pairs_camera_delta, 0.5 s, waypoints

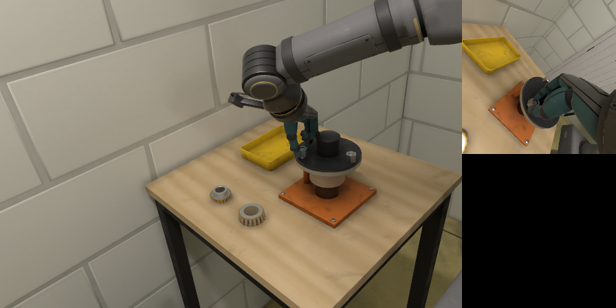R 136 -10 715, 12 85 51, 70 -44 56, 7, tips 13 27 105, 13 56 105, 5 37 62. Base. Camera 504, -12 -85 -51

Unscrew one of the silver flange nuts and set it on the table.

position x=+1 y=-1 z=+2 rotation rx=-8.3 ry=-57.1 rz=-34.2 grip=-7 thumb thumb_x=+1 thumb_y=+15 thumb_z=-6 index index_x=+2 index_y=-17 index_z=-5 middle middle_x=+0 middle_y=+0 middle_z=-5 | base forward=+0 left=+0 turn_left=+0.0
